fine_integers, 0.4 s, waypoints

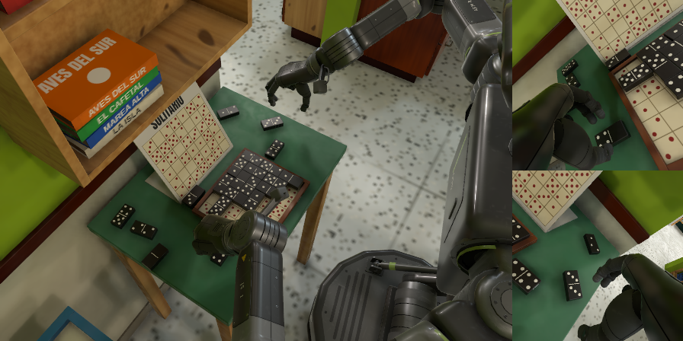R 476 -267 71, 0 -1 -100, 100 0 0, 64, tips 15 7 124, 24 86 126, 7 86 126, -10 40 66, -21 39 60. L 496 147 44, 0 -1 -100, -98 21 -1, 35, tips 15 -22 124, 24 -72 125, 6 -72 125, -10 -41 63, -22 -40 57. Base. Camera 301 473 877, 19 -53 -83, -94 -34 0
47636,-26705,7145,22209,22119,-127,6392,1475,715,12429,2373,8593,12572,669,8622,12556,-975,4040,6562,-2112,3879,5995,49599,14715,4365,19720,-24442,126,3543,1481,-2157,12431,2404,-7169,12497,648,-7231,12516,-984,-4118,6333,-2192,-3984,5723,0,0,0

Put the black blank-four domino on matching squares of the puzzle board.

47649,-26734,7075,22225,22130,-127,6450,1483,708,12430,2372,8612,12572,666,8641,12558,-981,4079,6494,-2088,3871,6000,49604,14697,4096,19722,-24427,34,3454,1494,-2195,12432,2403,-7208,12496,646,-7191,12512,-981,-4048,6594,-2153,-3968,5847,9,8,1
